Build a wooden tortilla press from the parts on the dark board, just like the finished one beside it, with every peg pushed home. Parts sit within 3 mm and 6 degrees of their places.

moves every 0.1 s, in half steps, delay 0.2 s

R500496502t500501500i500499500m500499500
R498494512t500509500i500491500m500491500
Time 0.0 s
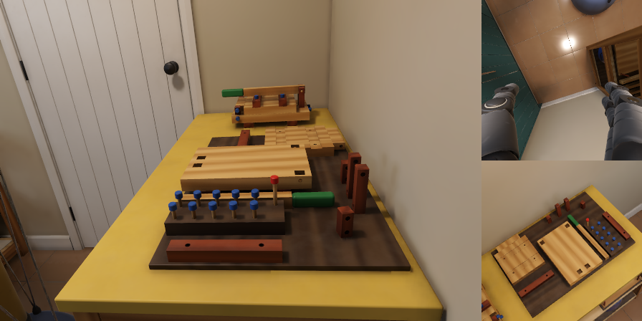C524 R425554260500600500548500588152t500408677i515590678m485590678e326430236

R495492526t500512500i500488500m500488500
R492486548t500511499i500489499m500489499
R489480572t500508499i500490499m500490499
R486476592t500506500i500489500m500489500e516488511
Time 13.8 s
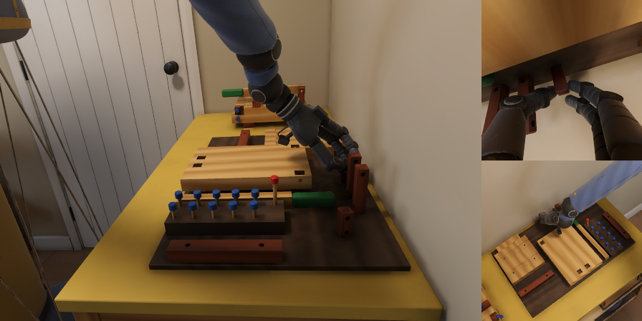C524 R556581420570571493535474590014t500481676i515520678m485517677e460442349

Rt500518492i500479492m500490496
Rt500516493i500477491m500495498
Ri500475490
R499490502t500515494m500499500
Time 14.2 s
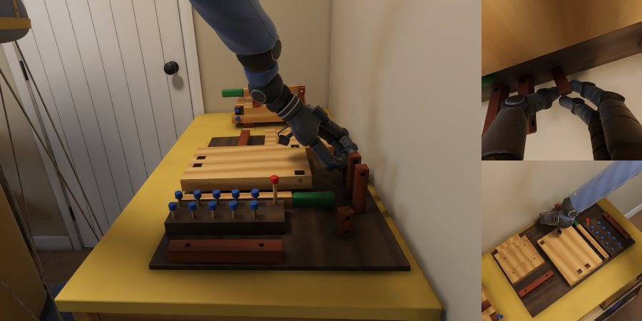C524 R556581420570571493535474590003t500487674i515522679m485504672e460442349

R499478502t500514495i500476491m500500501e502490501
R498458501t500513495i500478492m500501501e500478492
R496436501t500512495i500481493m500501501e498468484
R494416500500502500500t500510496i500483494m500502501e492462471
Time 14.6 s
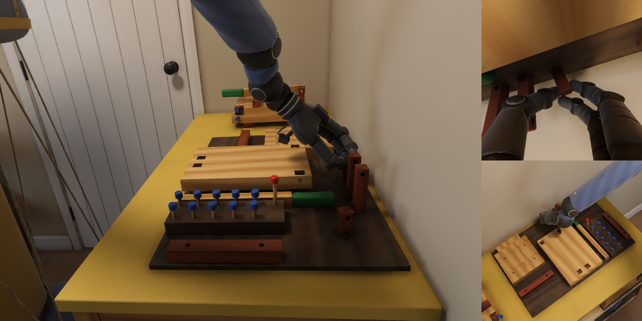C524 R556577420570571494535474590004t500487675i515522679m485504673e460439348

R489404499502502499500t500508496i500484494m500503501e489456466
R469414492502502501500t500506497i500485495m500504501e482458455
R444434482504502501500t500505498i500486495e471468445
R416462470507504502500i500484494m500502501e462480431
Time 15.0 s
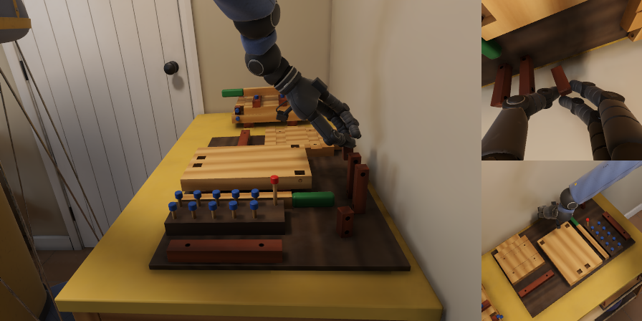C524 R555561420570571494535473590005t500486675i515522679m485506674e458430340

R397486463509506504500t500508497i500483494m500499500e452496428
R400510466507506504500t500510496i500483494e457510439
R416524472507504502500t500511496i500482494m500498499e463516454
R444538483i500483494e479520474
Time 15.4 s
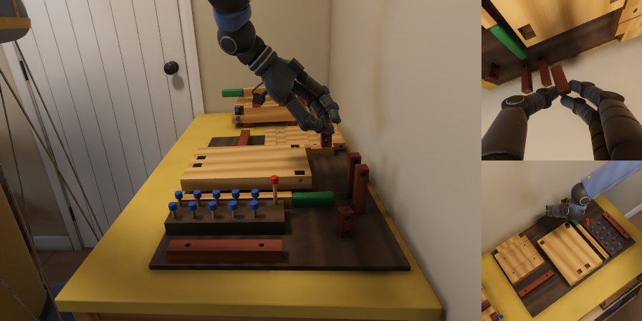C524 R534555412569573496539469587007t500485676i515520678m485508674e449427326

R471544493t500508497i500485495m500501501e493524498
R487532499500502500500t500503499i500490497m500505502
R494518500t500501499m500506502
R496504501m500505502
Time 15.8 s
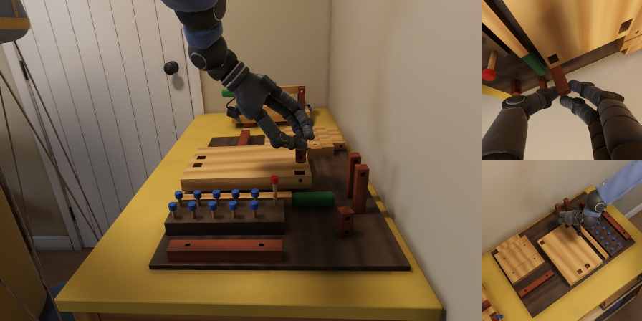C524 R527563410568573496540467586007t500485676i515520678m485508675e446431323

Rt500503499
Rt500506498m500500501
Rt500507498m500499500
hold
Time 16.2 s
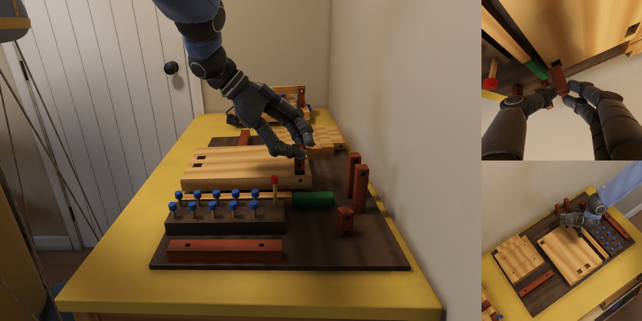C524 R526565409568573496541467585012t500482677i515519678m485513677e446432323

Rt500506498
hold
hold
Rt500505499i500492497m500501500
hold
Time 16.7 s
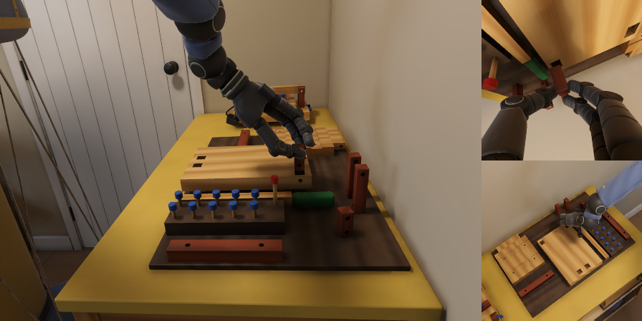C524 R526565409568573496540467585011t500482677i515519678m485512677e446432323

hold
R499498502500498500500t500505498
R499500504498496501500i500493498
R499504504t500504498m500501500
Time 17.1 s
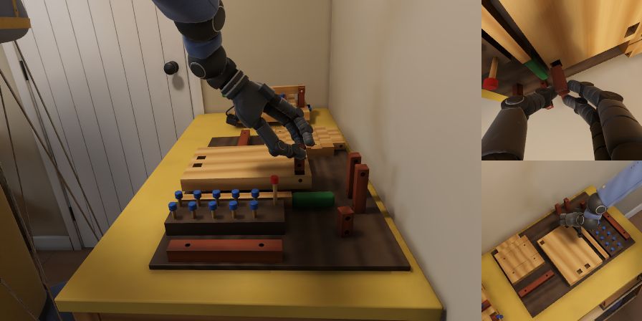C524 R526565409568573497540467586011t500482677i515519678m485513677e446432323

R500506506498496499500e499514502
R500508506498494499500e493520496
R499508502t500505498i500492497e493518496
R498506501t500506498m500499500e493518498
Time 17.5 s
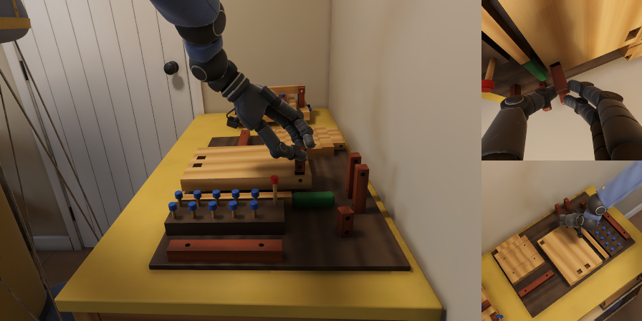C524 R527567410568573497537468587012t500482677i515519678m485514677e446434323

R499506502e493520498
R497508503e498512501
R497510503e501508504
R499508502
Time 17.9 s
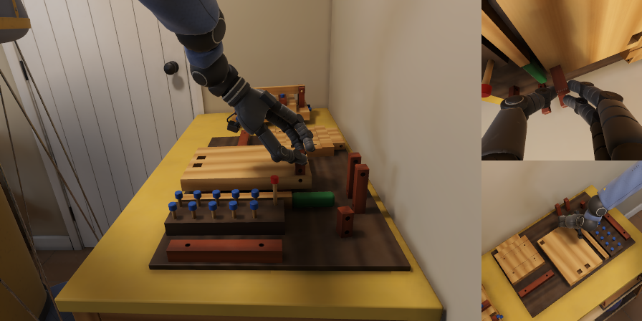C524 R527569410568573498537469588011t500482677i515519678m485513677e445437323

R498508501
R496508501
R497508503
R497506503
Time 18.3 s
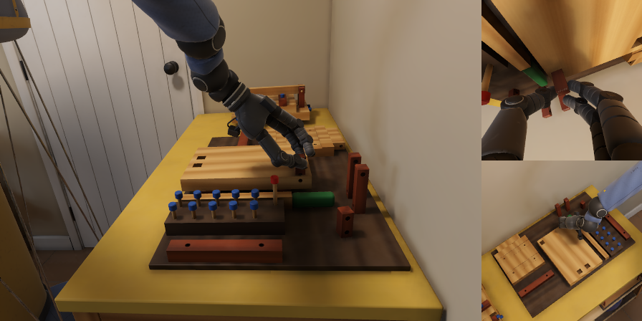C524 R527572410568573498537468588011t500482677i515519678m485513677e445438323

R498506501
hold
hold
hold
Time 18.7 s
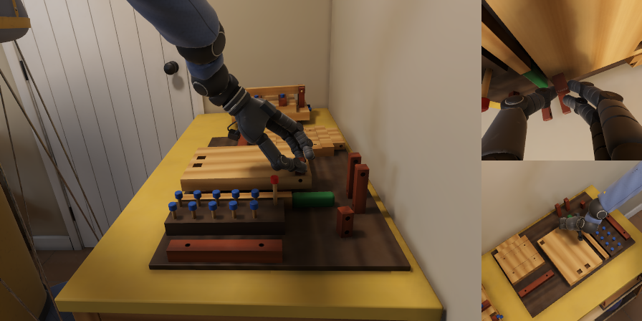C524 R527574410568573498537468588011t500482677i515519678m485513677e445439324

R497498503t500503499i500494498
Rt500501500i500498500
R499498502t500499500i500501500m500501500
Rt500498500i500502500m500503500
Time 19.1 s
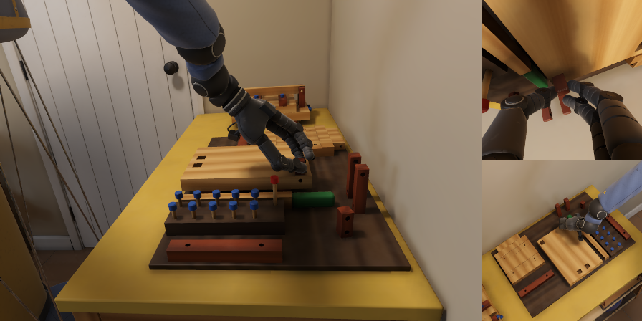C524 R527574410569573498537468588012t500482677i515519678m485513677e445439324

Rt500497499i500503499m500504500
R498494501t500495499i500504499m500506500
R498486501498500501500t500491500i500508500m500511501
R498478501498498501500i500505500
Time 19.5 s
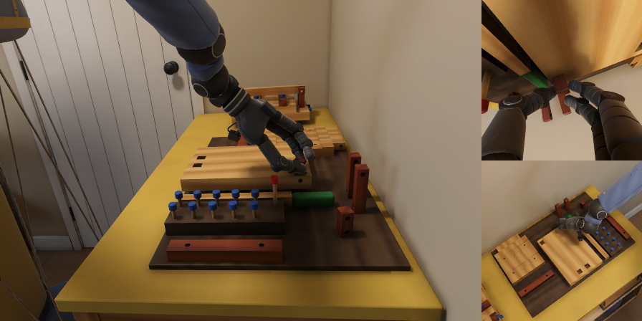C524 R527574410568573498537468588019t500478676i515523678m485517677e445439324

R499466496499492502500m500507501
R501458489500484506500e484460469
R508456475499468513500e470450454
R515462463497452519500e448466435
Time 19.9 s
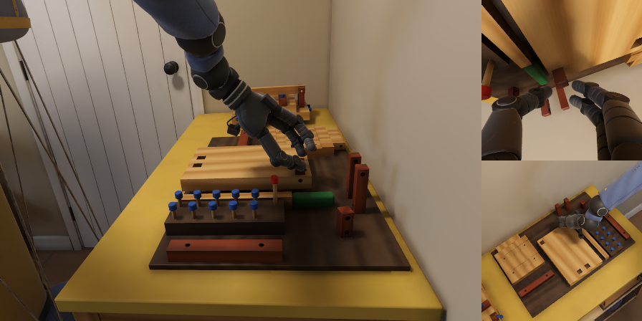C524 R527567409566575503530470591033t500471677i515527678m485527678e443434320

R520474449492440525500e450472441
R524484440491432527500e473462468
R528490439488428526500
R526494442484430525500e511482510
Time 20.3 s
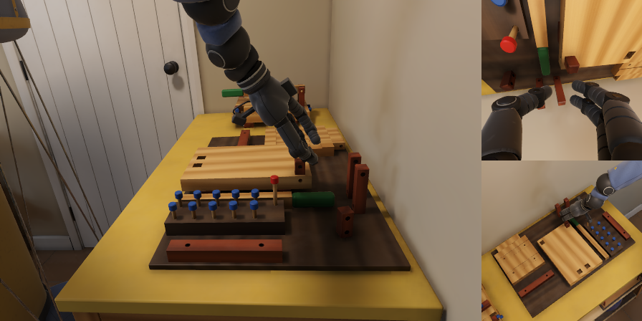C524 R531563398546586524491478597034t500471677i515527678m485527678e435426310

R526494442479430524500
R524496440476430521500
R525496444475430517500e563484566
R523500446472430513500e562498573
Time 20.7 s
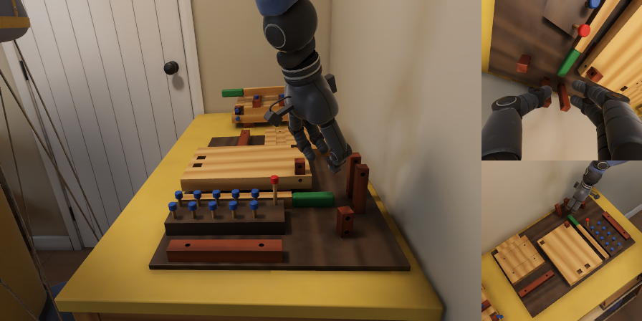C524 R536563387521594528451486586034t500471677i515527678m485527678e440420314

R520512456470432510500e562514579
R516524465469434508500e556526582
R510536477470436504500e556532581
R506540484473444501500e545534569
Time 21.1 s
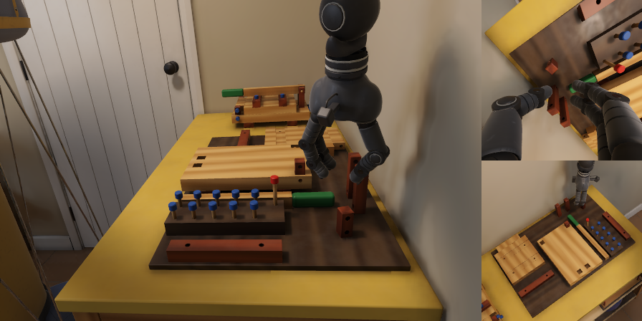C524 R540566376503599515416494554034t500471677i515527678m485527678e451421328

R501532489481458499500e527528547
R498522492487472499500e519528532
R497508497491486498500
hold
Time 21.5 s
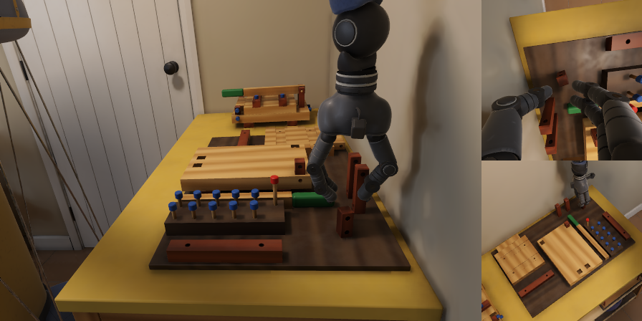C524 R541573373500600502403499524034t500471677i515527678m485527678e456426337

hold
hold
hold
hold
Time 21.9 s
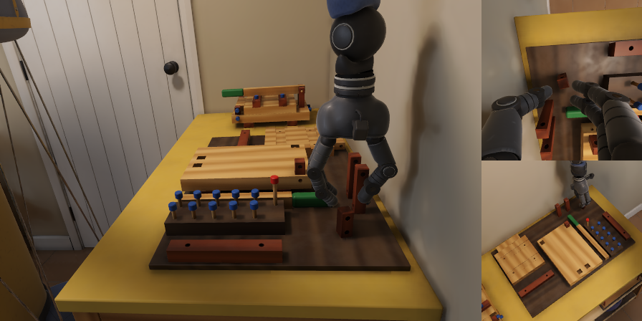C524 R541574373500600500402500522034t500471677i515527678m485527678e457426337

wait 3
R497504503500502500500
R497514503
R495524505499502502500
R495528505499502502500
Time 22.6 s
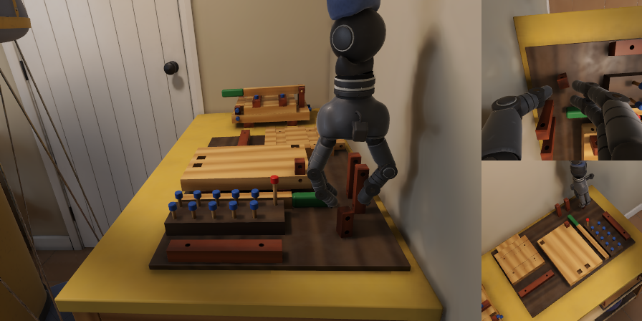C524 R541576373500600500403500523034t500471677i515527678m485527678e457427338

R495524505
R496514501
R496504501
hold
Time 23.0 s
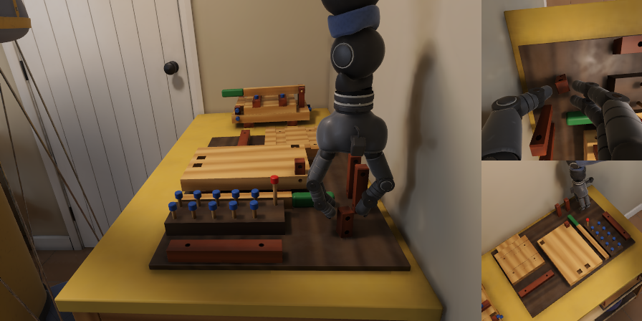C524 R541581374499600500403499524034t500471677i515527678m485527678e458431341

hold
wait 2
Rt500509500i500492500m500492500
R496498501t500512500i500488500m500488500
Rt500505500i500496500m500497500
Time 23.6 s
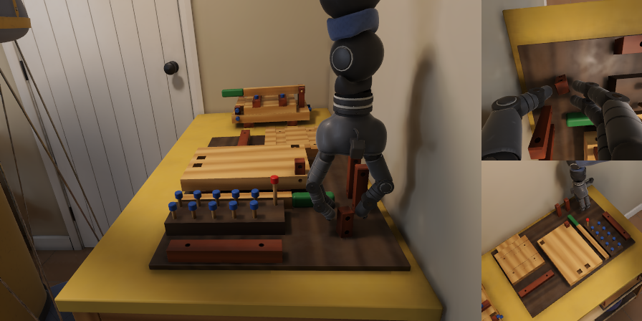C524 R541581374499600500403499524033t500471677i515527678m485527678e458431341

Rt500507498i500495499m500495499
R499496502t500514494i500489496m500490496
Rt500522490i500482493m500483493
Ri500481493m500486494
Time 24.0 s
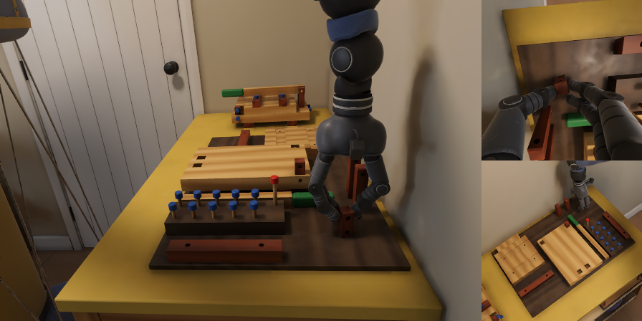C524 R541582373499600500403499524015t500481676i515520678m485518678e458431341

Ri500479492m500491497
Rt500515494i500476491
R498494501
R498486501t500514494i500477491m500500501
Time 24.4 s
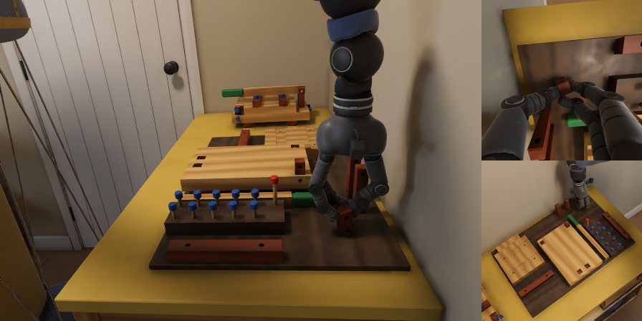C524 R541582374499600500403499524003t500487674i515522679m485502672e458431341

R497474503500502500500t500512495i500480493m500501501
R495452512t500510496i500482494m500503502
R494432524498504501500t500509496i500483494m500503501
R493418545499508502500t500507497i500484494m500504501e509458512
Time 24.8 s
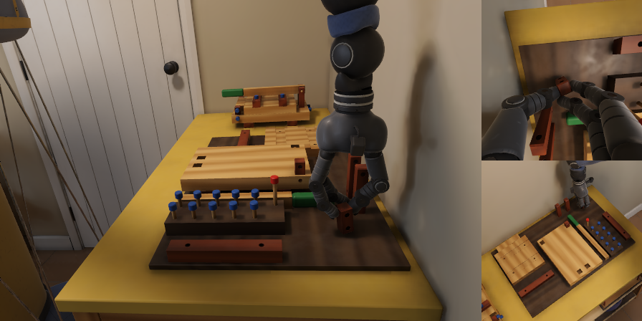C524 R541579374499600500403499525003t500486675i515522679m485502673e457428339

R490416565499510502500t500506498m500503501e518462520
R490434587497510503500i500482494e522478538
R486458605497510505500t500508497i500482494e531494556
R485480618499510504500e533504566
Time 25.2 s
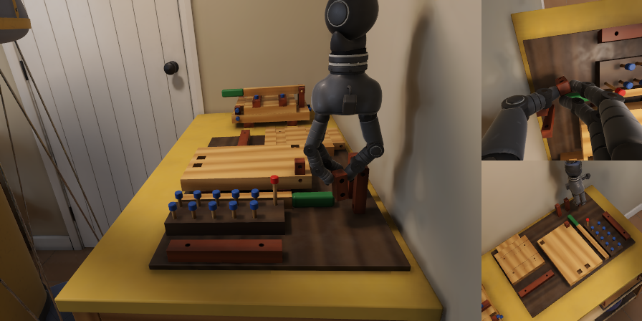C524 R539562384499600499405499530006t500485675i515521678m485506674e459419341

R484492624499512504500
R484498628499512504500i500485495
R481498627499510504500t500508497i500486495m500501501
R482496629499510502500i500485495
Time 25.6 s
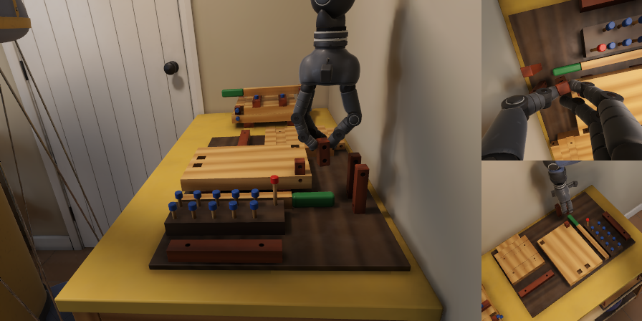C524 R537559409496600498408497538006t500484676i515520679m485507674e466421355

R483498626499510502500t500507498e530514593
R482504622499510502500i500486495m500501500
R484510614499510502500t500507497i500487495
R487520592501508502500t500506498i500488496m500502501
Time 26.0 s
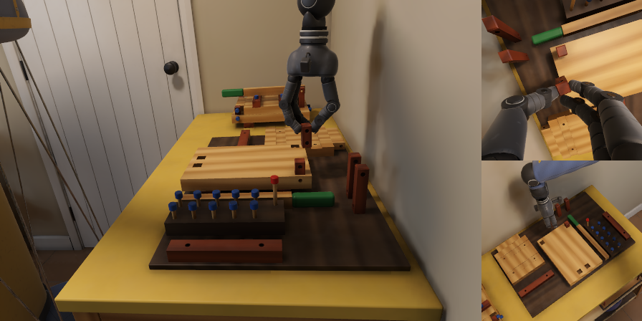C524 R533559436493600497411495545007t500484676i515520679m485508675e472423373

R489524563501506502500i500489496
R494520533i500488496
R495512514500502500500t500506498i500489496m500501500
Rt500505498m500501500
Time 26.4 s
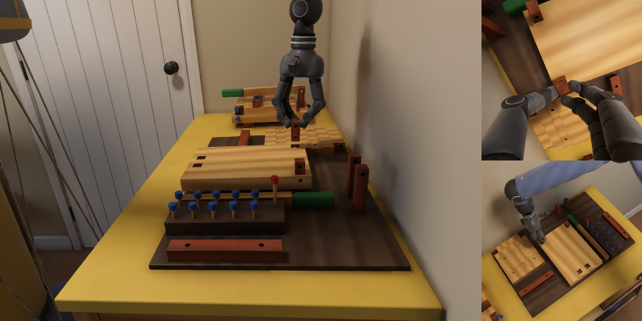C524 R531564453491600497414494550009t500483677i515520678m485509676e474429385

Ri500490496m500502500
Ri500489496
Rt500506498m500501500
Rt500508497i500488496m500498500
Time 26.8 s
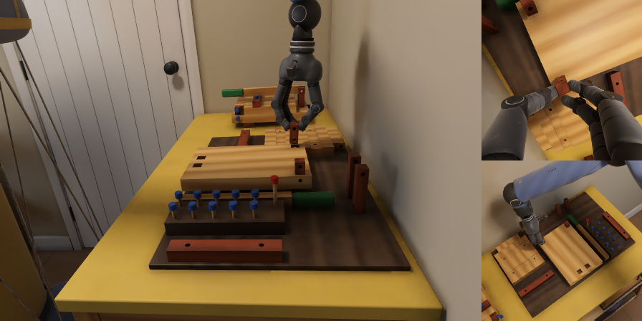C524 R531565454491600497414494550010t500483677i515519678m485511676e474430385

Rt500509496i500487495m500497499
hold
Rt500509497
hold
hold
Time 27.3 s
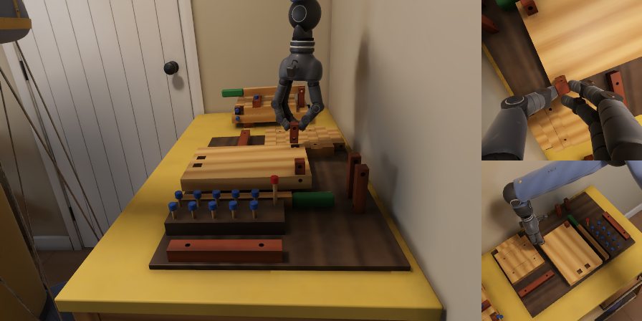C524 R531565454491600497414494550008t500483676i515519678m485509675e474430385

R498498501499500498500
R499502502501500496500
R499504502500500494500t500508497i500488496
R497506503500500494500t500507497m500501500
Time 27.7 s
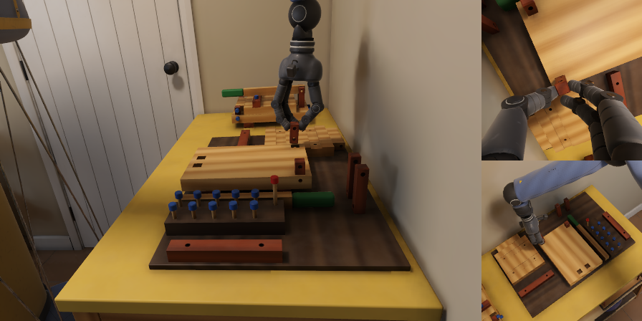C524 R531566454492600497414495550008t500483677i515519678m485508675e474430384

R497506503500500494500
R499508502500500494500m500501501
R499508502i500487496
R498508501t500508497m500499500
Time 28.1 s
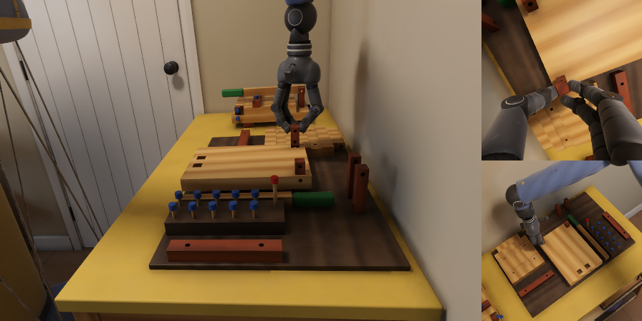C524 R531568455496600497413498550009t500483677i515519678m485509675e473431383

R496508501
R496510501
R497510503
R499508502t500507498i500488496m500501500
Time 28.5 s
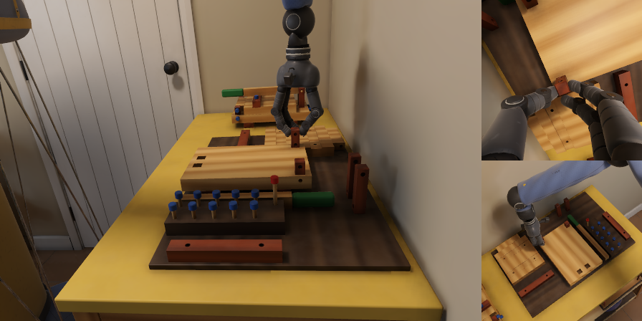C524 R532570454497600497413499550008t500483676i515520678m485509676e473432383

R498508501t500506498
R498508501i500489496
R497506503
R497504503t500506498
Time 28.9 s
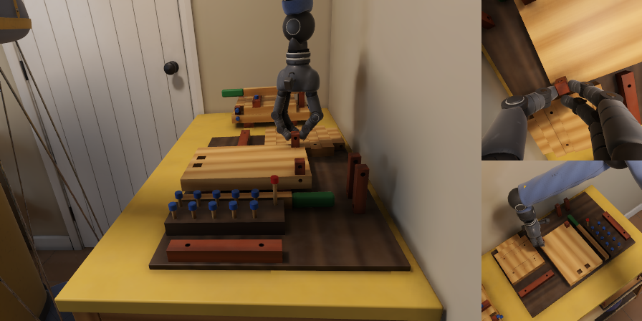C524 R532573454497600497413499550009t500483677i515519678m485509676e473434384

hold
R498498501
hold
hold
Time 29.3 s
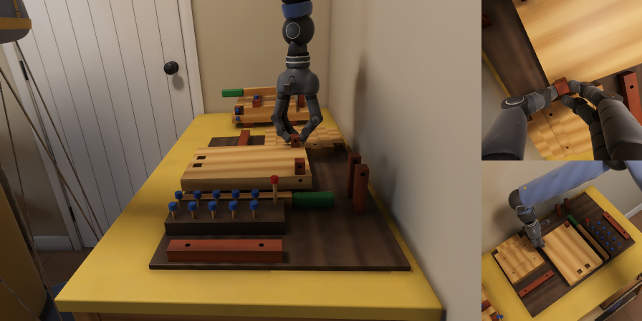C524 R532574455497600497413499550009t500483677i515519678m485510676e473435384

R498498501t500504499i500493498
Rt500501500i500498500
Rt500499500i500501500m500501500
Rt500498500i500502500m500503500
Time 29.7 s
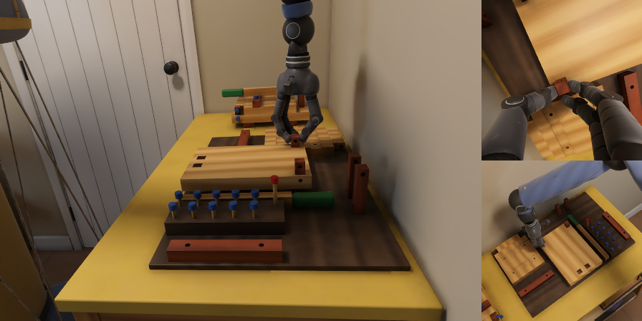C524 R532574454497600497413499550009t500482677i515520679m485510676e473435384

Rt500496499i500503499m500504500
R497496503t500494500i500505500m500507501
R497486503t500487500i500512500m500517502
R499474502t500481500i500519500m500524502
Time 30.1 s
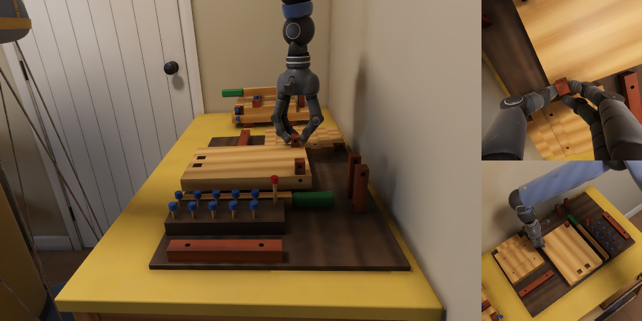C524 R532574454497600497413499550016t500479677i515523678m485513676e473435384

R501466502502502499500t500476499i500524499m500526501
R502462506502504499500t500474499i500526499m500529500e502484499
R504466509503508497500t500474499i500526499m500529500e501486498
R509472512503512497500t500474500i500526500m500529500
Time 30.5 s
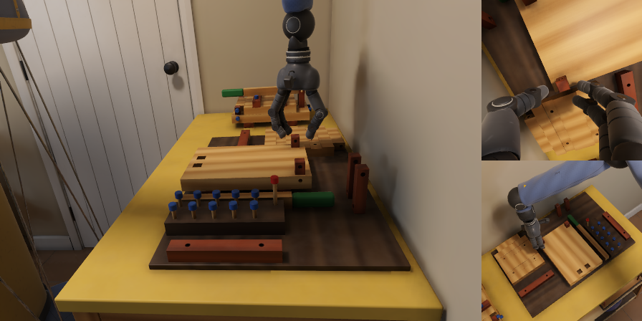C524 R532569455498600498414499551064t500456677i515545678m485539678e473431382

R514480513505516497500t500474500i500522500m500528500
R514484515505518497500t500477500i500523500m500523500
R515488517505518497500t500487500i500514499m500516499
R515490519505516497500t500494500
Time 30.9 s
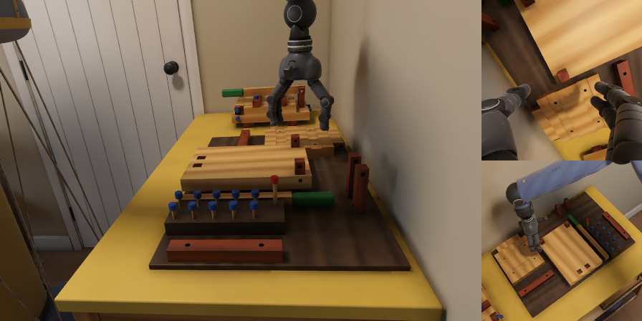C524 R535564458500600502420499560140t500418677i515581679m485580679e473430381

R515496519505516495500t500496500i500501500
R515498519507516494500
R515498519507516494500t500499500
R517496518505516495500t500501500
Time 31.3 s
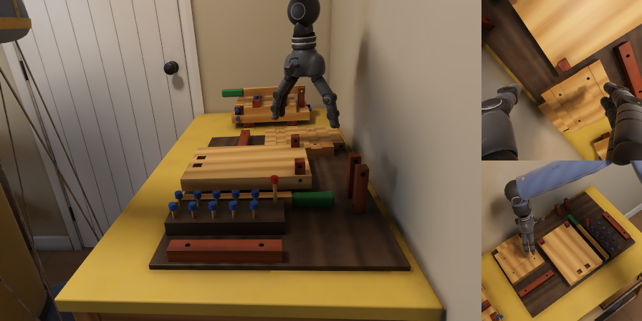C524 R539563461503600505427499569152t500411677i515588678m485587678e473432381

R518496520505518495500
R518496522505518495500
R516498521504516493500
R516496521504516493500
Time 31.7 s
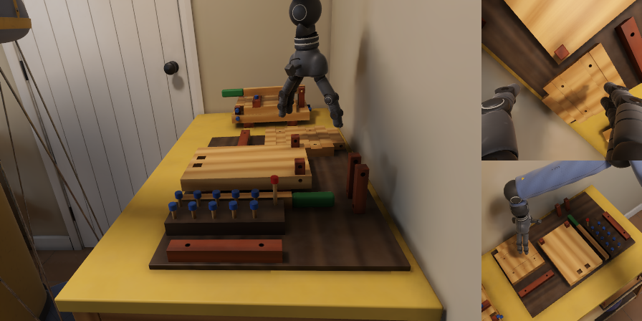C524 R543563465507599508437498577152t500411677i515588678m485587678e473435382

R515496519505516495500
R517496518505516495500
R517498518504518493500
R518496520504518493500
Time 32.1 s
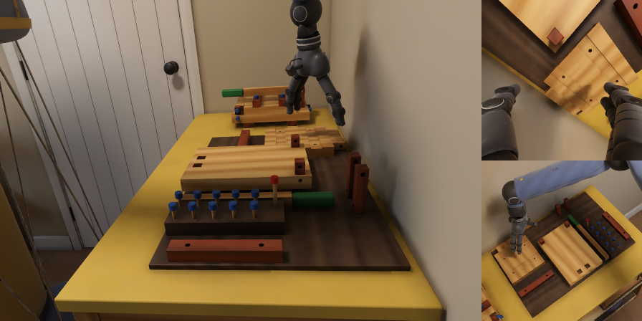C524 R547563469512599510447498584152t500411677i515588678m485587678e473437383

R516496523504516493500
R516498523502516493500e502508522
R516498521502516493500
R516496521502516493500
